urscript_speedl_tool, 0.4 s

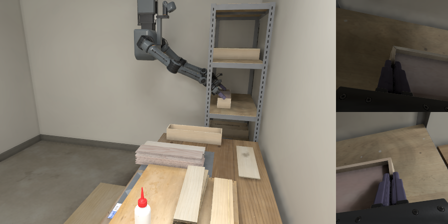R 506 475 2056, 75 63 -18, -23 0 -97, 7. L 603 475 2461, 76 63 -18, -24 0 -97, 7. Base. Camera 731, 0 29 96, 100 -1 0

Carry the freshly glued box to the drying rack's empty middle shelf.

speedl(in_tool([-0.009, 0.000, 0.017, 0.00, 0.00, 0.00]), a=5) # right
rq_move(255) # right
speedl(in_tool([-0.008, 0.001, 0.016, 0.00, 0.00, -0.01]), a=5) # left
rq_move(255) # left
set_base([0.000, 0.000, 0.000])
